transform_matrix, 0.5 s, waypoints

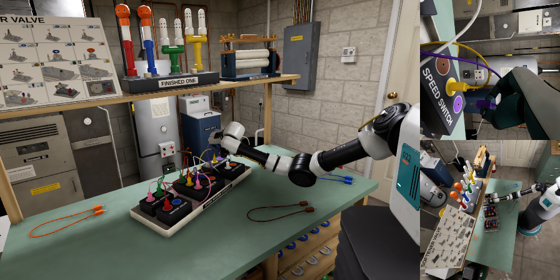R 594 -606 120, -1 -71 -70, 97 -18 16, 2, tips 17 36 124, 16 60 125, 7 45 63, -10 43 55, -22 42 51. Base. Camera 357 489 547, 24 -92 -32, -97 -23 -6
matrix: 0.240 0.971 -0.015 0.594 0.677 -0.178 -0.714 -0.606 -0.696 0.161 -0.700 0.120; gripper: 0.002; thumb: 0.017 0.036 0.124; index: 0.016 0.060 0.125; middle: 0.007 0.045 0.063; ring: -0.010 0.043 0.055; little: -0.022 0.042 0.051
base: 0.000 0.000 0.000

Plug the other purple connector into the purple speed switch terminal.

matrix: 0.242 0.970 -0.010 0.594 0.676 -0.176 -0.716 -0.609 -0.696 0.166 -0.698 0.106; gripper: 0.000; thumb: 0.017 0.040 0.123; index: 0.017 0.055 0.124; middle: 0.007 0.044 0.065; ring: -0.010 0.042 0.058; little: -0.021 0.041 0.052
